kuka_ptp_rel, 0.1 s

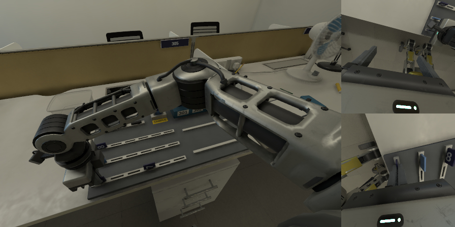R joints 88 -10 -104 81 90 -77 2, 351 129 44, 0 0 -100, 100 0 0, 3. L joints 143 79 -106 125 120 -113 50, 280 320 303, 0 0 -100, 0 -100 0, 110. Torso joints 321. Base. Head -18 42. Camera 120 -26 461, 71 -23 -67, -31 -95 0

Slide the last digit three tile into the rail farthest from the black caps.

R: PTP_REL {A1 0.48, A2 0.12, A3 0.48, A4 0.28, A5 0.35, A6 -0.45, A7 0.06}
R: GRIP(0.0)
